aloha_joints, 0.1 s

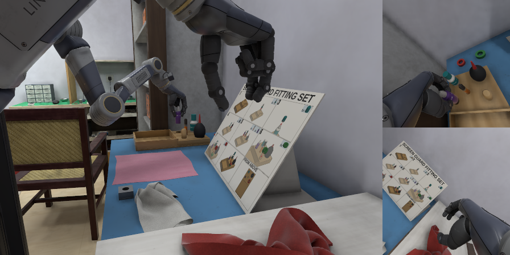R joints 92 50 -53 113 69 -86 -13, 418 -400 274, 20 4 -98, 96 18 20, 40, tips 15 19 124, 24 74 125, 6 74 125, -10 40 66, -21 39 59. L joints -27 32 62 102 -16 -81 -23, 500 343 120, 0 -1 -100, -94 -34 0, 17, tips 15 -32 124, 23 -64 125, 6 -63 125, -10 -42 56, -22 -42 51. Torso joints 625. Base. Camera 250 -722 310, 28 93 -23, 96 -28 0
[-0.474, 0.560, 1.084, 1.781, -0.277, -1.416, -0.402, 0.17, 0.015, -0.032, 0.124, 0.023, -0.064, 0.125, 0.006, -0.063, 0.125, -0.010, -0.042, 0.056, -0.022, -0.042, 0.051, 1.612, 0.869, -0.919, 1.970, 1.204, -1.493, -0.225, 0.41, 0.015, 0.019, 0.124, 0.024, 0.074, 0.125, 0.006, 0.074, 0.125, -0.010, 0.040, 0.066, -0.021, 0.039, 0.059, 0.625, 0.000, 0.000, 0.000]

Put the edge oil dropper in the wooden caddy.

[-0.433, 0.540, 1.103, 1.696, -0.235, -1.322, -0.434, 0.02, 0.015, -0.044, 0.121, 0.023, -0.059, 0.123, 0.006, -0.057, 0.123, -0.011, -0.043, 0.056, -0.021, -0.041, 0.051, 1.614, 0.870, -0.918, 1.971, 1.206, -1.494, -0.225, 0.42, 0.015, 0.019, 0.124, 0.024, 0.073, 0.125, 0.006, 0.074, 0.125, -0.010, 0.040, 0.066, -0.021, 0.039, 0.059, 0.625, 0.000, 0.000, 0.000]
